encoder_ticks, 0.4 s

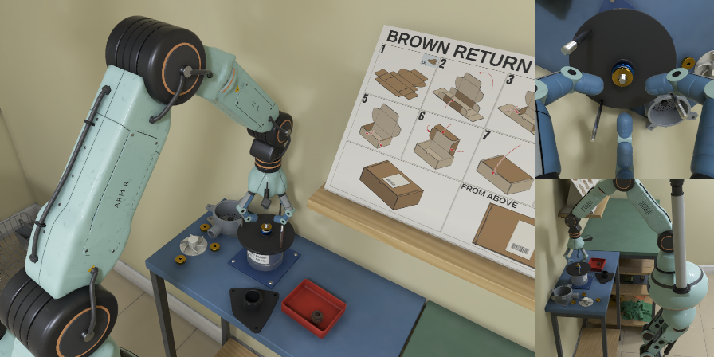R joints 1 24 103 0 45 -95, 478 -4 151, 0 0 -100, -7 100 0, 46, tips 0 -32 132, 27 15 132, -26 15 132. Torso joints 291. Base. Camera -158 -442 834, 66 46 -59, 59 -81 4
2054,2326,3225,2049,2564,969,46,0,-32,132,27,15,132,-26,15,132,291,0,0,2048

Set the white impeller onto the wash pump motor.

1976,2243,3247,2037,2628,1053,46,0,-31,132,27,15,132,-27,15,132,291,0,0,2048
